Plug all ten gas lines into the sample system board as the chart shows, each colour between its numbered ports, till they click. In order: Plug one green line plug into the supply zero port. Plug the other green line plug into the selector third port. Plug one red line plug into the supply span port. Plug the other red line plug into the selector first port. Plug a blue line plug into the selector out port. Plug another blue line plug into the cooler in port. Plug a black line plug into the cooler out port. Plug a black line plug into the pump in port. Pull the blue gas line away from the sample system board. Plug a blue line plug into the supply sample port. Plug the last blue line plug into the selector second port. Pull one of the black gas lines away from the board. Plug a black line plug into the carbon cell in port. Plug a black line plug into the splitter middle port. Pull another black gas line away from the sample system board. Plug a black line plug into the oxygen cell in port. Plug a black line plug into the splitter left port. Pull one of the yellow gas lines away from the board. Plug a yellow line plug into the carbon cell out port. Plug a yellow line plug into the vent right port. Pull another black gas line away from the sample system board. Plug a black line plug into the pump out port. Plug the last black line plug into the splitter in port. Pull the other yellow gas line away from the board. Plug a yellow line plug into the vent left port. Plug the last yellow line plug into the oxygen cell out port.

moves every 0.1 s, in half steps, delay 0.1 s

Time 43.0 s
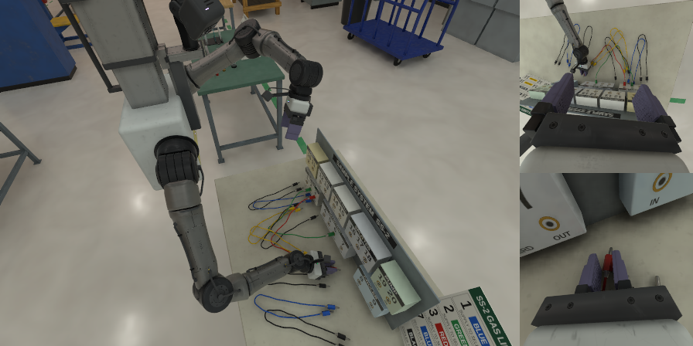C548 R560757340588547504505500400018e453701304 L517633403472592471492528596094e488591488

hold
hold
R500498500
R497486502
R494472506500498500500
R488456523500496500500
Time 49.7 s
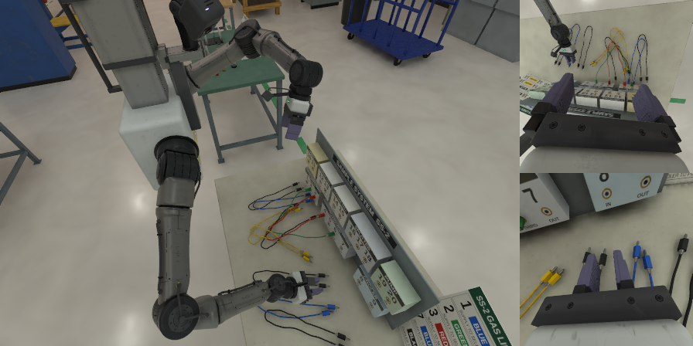C548 R540745315587547515517500401025e434681284 L517633403472592471492528596094e488591488

R494522421499504498500
R500530452
R506532483500502500500
R506520499
hold
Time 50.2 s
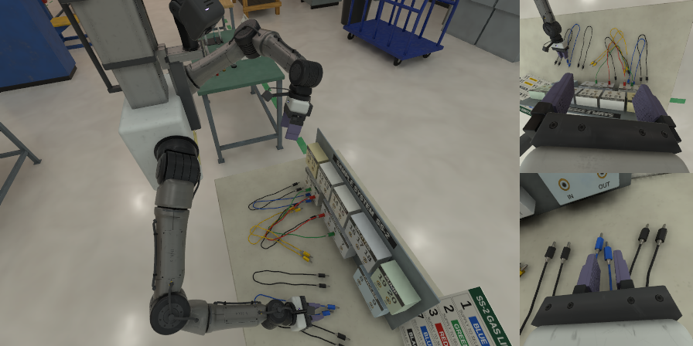C548 R539752299587547513514500401025e429688289 L516633404472592471492528596094e488591488

hold
hold
R513506502
R524514502
R531518503
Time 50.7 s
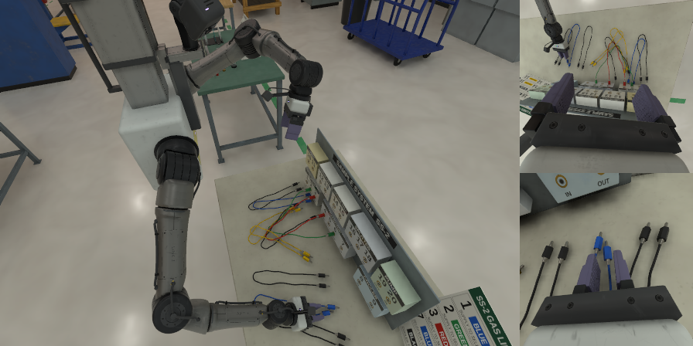C548 R540753299587547512514500401025e430689290 L516633403472592471492528596094e488591488

R528520505
R517514502
R507508501
hold
hold
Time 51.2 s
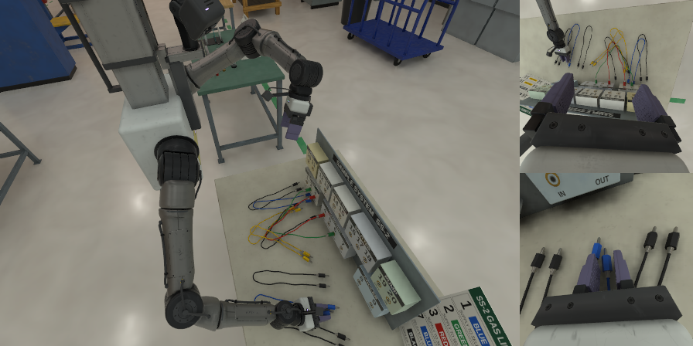C548 R546757299587547512514500401025e435693293 L517633404472592471492528596094e488591488

R499500498500502500475
hold
R498500501500500500500
hold
R500500500
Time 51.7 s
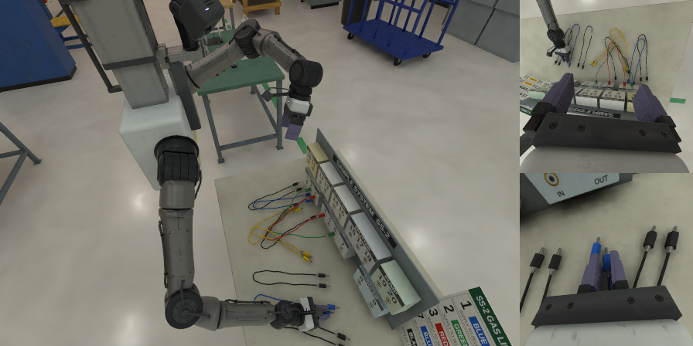C548 R545757299588547512513500401015e435693293 L517633403472592471492528596094e488591488

hold
R500498500
R498486501
R498472504
R493456520500498500500
R491452544500496500500
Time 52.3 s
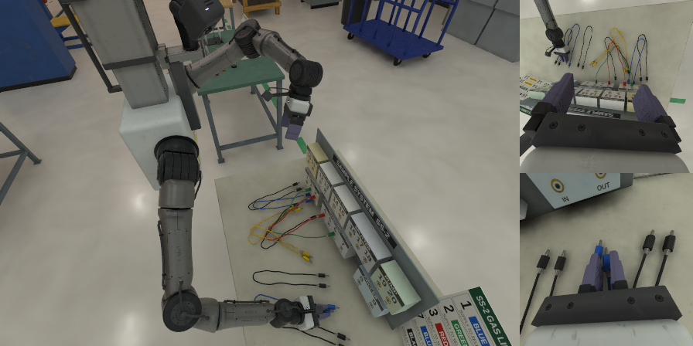C548 R545753300588547512513500401015e435690290 L517633403472592471492528596094e488591488

R487458574500494500500
R487468595500494500500
R488472604500494500500e522482490
R490472604500492500500e526490497
R490472604500492500500
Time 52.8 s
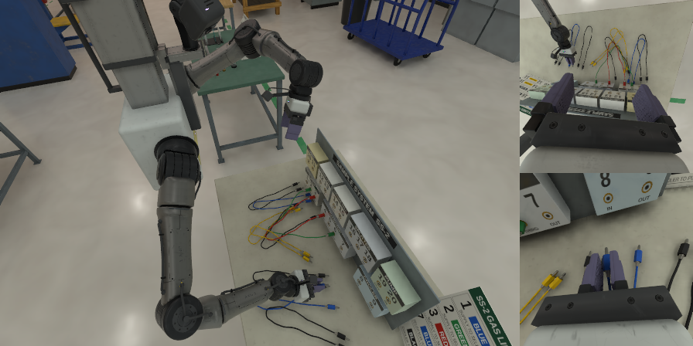C548 R542743322587547516518500402015e438680284 L517633403472592471492528596094e488591488

R494472602500492500500
R511480597502494499500
R536490588502494499500
R561504567501494502500
R570514543501494502500
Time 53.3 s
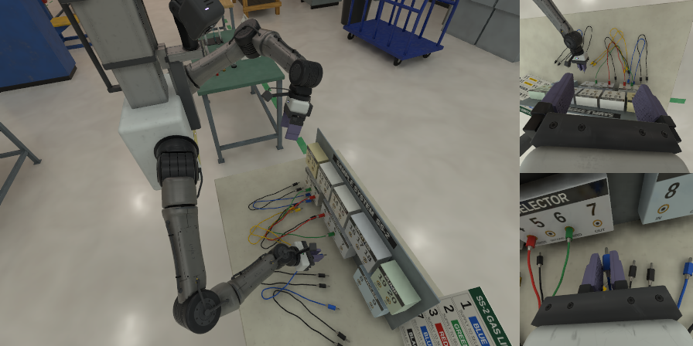C548 R546738347586546521524500403015e449683287 L516633404472592471492528596094e488591488

R560514521500496500500
R539512512
R519508505
hold
hold
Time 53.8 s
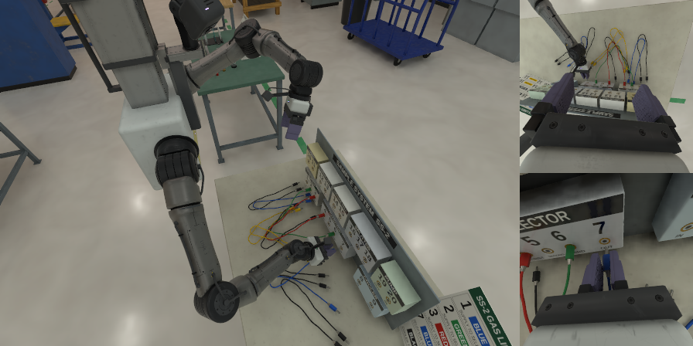C548 R558741352585547523526500403015e460688293 L517633403473592471492528596094e488590488

hold
hold
R515498505
R528498512
R532498512
R525500507
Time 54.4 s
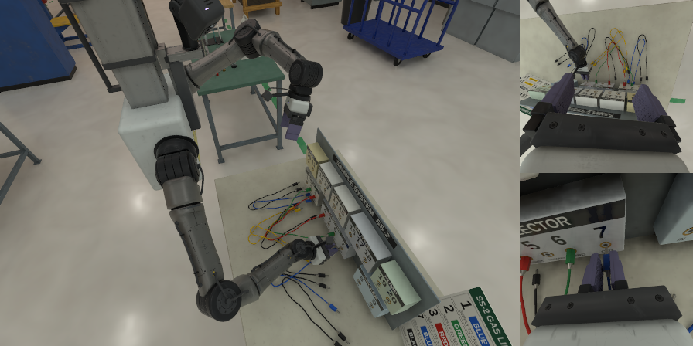C548 R561741353585547523526500403015e462688295 L516633403472592471492528596094e488591488

R521498504
R524496505
R526492506
R529492507
R529490507
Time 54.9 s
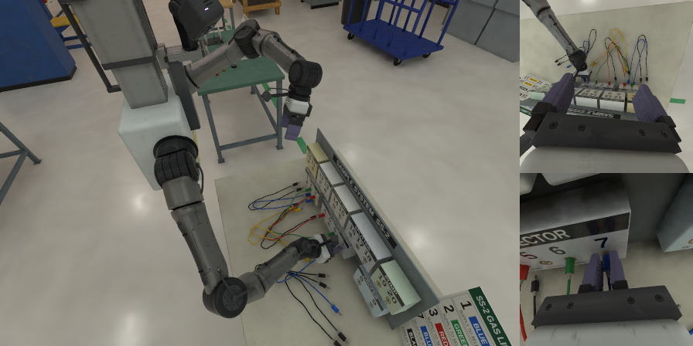C548 R564741354584548523526500403015e466688296 L516633403472591471492528596094e488591488

R524490505
R516492505
R510494501
R508496502
R508496502
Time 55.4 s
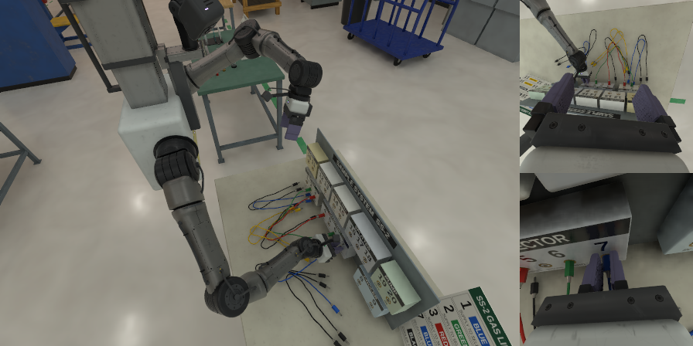C548 R565741354584548523526500403015e467688296 L516633403472592471492528596094e488591488

hold
hold
R505498502501500497510
R500498500501500497507
hold
hold
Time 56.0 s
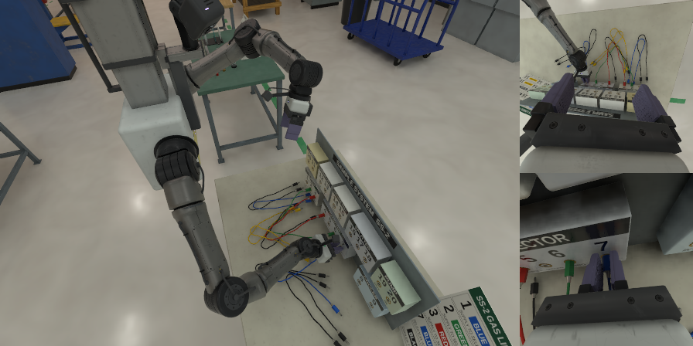C548 R565741354585548523526500403015e466688297 L517633404472592471492528596094e488591488

hold
R497500499500500500503
R492488498
R484474493500502500500e488488484
R479472480500512500500
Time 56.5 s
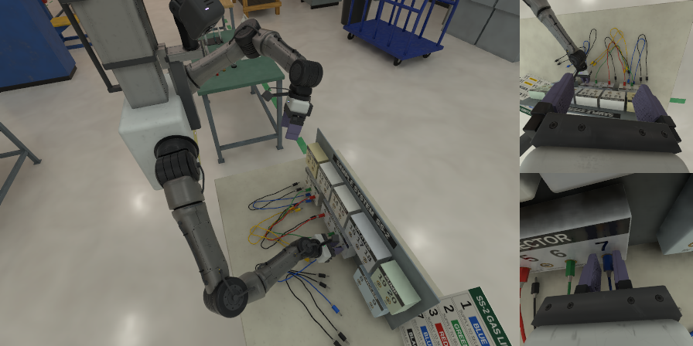C548 R565740354585547523526500403022e466688296 L517633404472592471492528596094e488591488

R478480466500524500500
R482494455500532500500
R486508448500534500500
R487516445500536500500
R487518445500538500500
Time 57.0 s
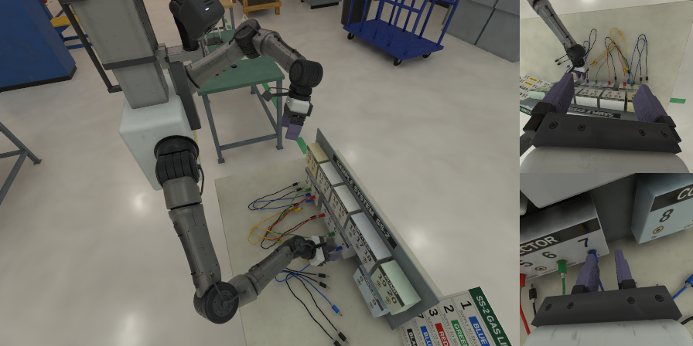C548 R560736344588547505505500400028e459688293 L517633403472592471492528596094e488591488

R487516445499538498500
R489516444499538498500
R486516443500538500500
R487516445500538500500
R485516446498538501500
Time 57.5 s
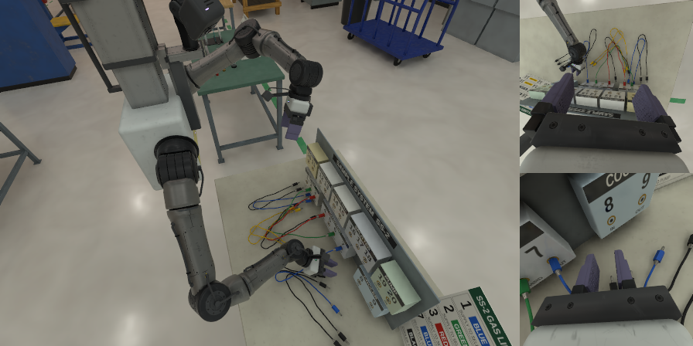C548 R556741330585547475471501404028e453694297 L517633404472592471492528596094e488591488

R485516446498538501500
R484516447500536500500
R485516444500536500500
R486520448500534500500
R489526453500530500500
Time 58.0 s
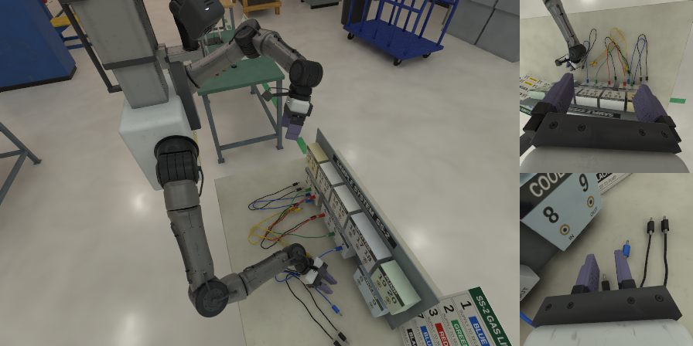C548 R552745315571547448441500419028e450699301 L517633403472592471492528596094e488591488

R496532468500518500500
R503530480
R504518491
R502506499
hold
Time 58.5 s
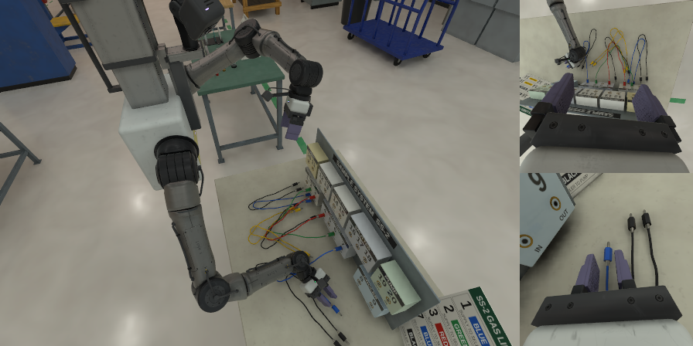C548 R551752307563547438430500428028e451702305 L517633404472592471492528596094e488591488

hold
R509506492
R516514484
R520518479
R521520481
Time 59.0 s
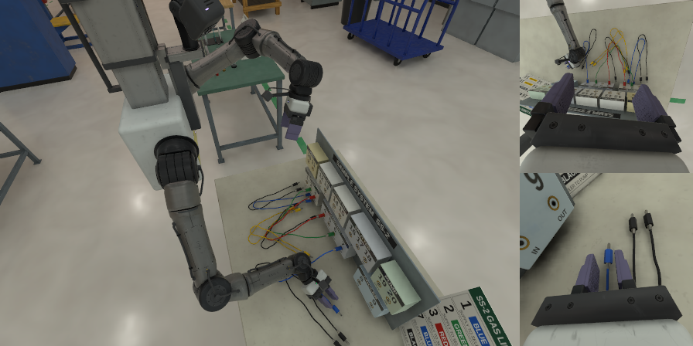C548 R552754306563547438430500428028e452703305 L517633403472592471492528596094e488591488

R514516488
R504510495
hold
hold
R501498502500500500472
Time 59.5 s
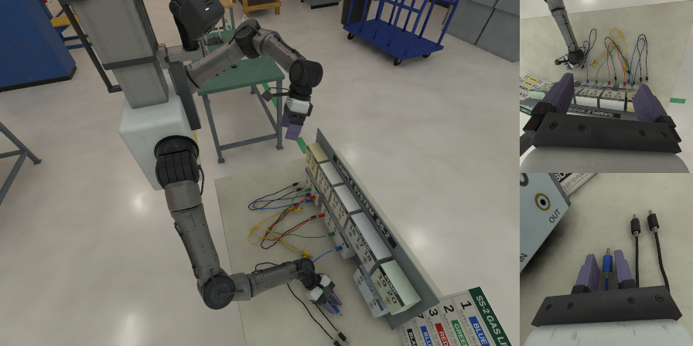C548 R555757303563547438430500428028e455703307 L516633403472592471492528596094e488591488

hold
R500500500
hold
hold
hold
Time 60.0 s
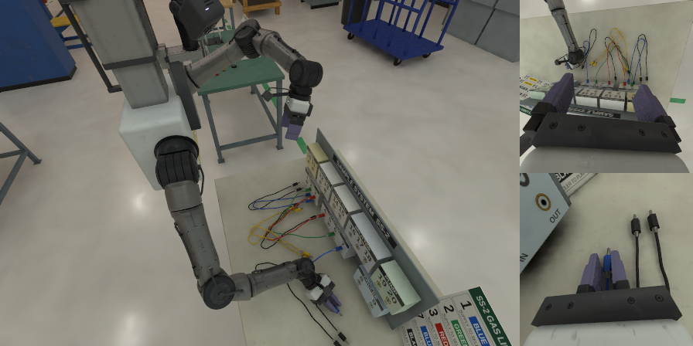C548 R555757303563547438430500428016e455703307 L517633403472592471492528596094e488591488

R500498500
R499488503
R498478505500498500500
R502476508500486500500
R505478509500474500500
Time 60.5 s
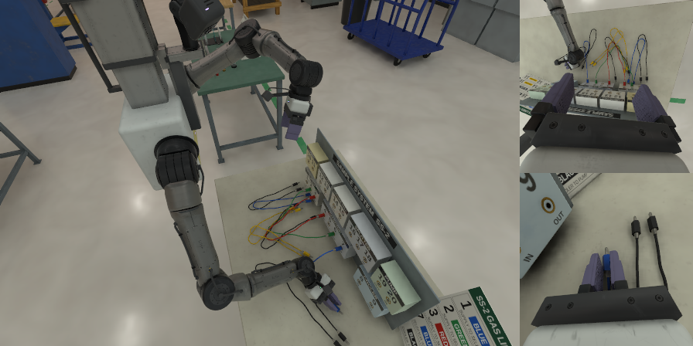C548 R555755304564547439431500428015e454702306 L517633404472592471492528596094e488591488

R506482510500468500500e486472464
R508482514500464500500e489470465
R509482516500462500500
R511482515500462500500
R512484516500462500500
